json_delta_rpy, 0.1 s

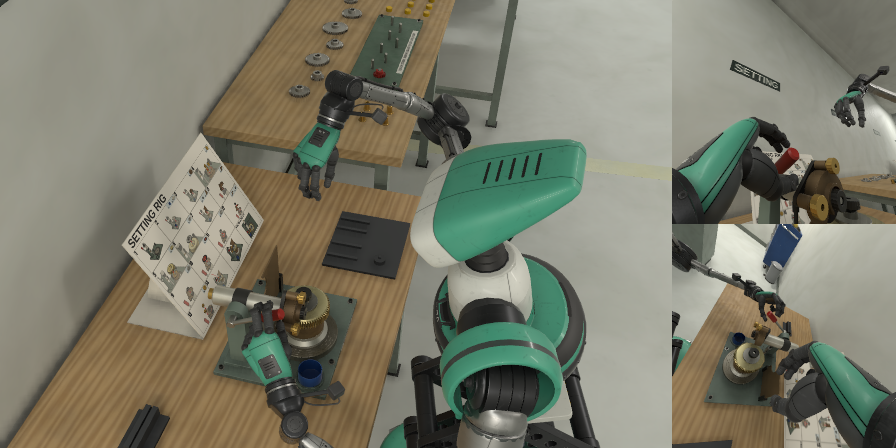R 377 -273 337, -1 0 -100, 57 82 0, 30, tips 14 24 124, 24 69 125, 6 70 125, -10 41 66, -21 39 59. L 464 -12 220, 6 -98 -17, -48 12 -87, 41, tips 15 -20 124, 23 -75 126, 7 -75 125, -10 -40 61, -22 -40 55. Base. Camera 337 923 1321, 0 -74 -67, -100 -1 1

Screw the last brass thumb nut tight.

{"left": {"grip": 0.43, "ring": {"ring_x": 0.1, "ring_y": 0.3, "ring_z": 1.0}}}
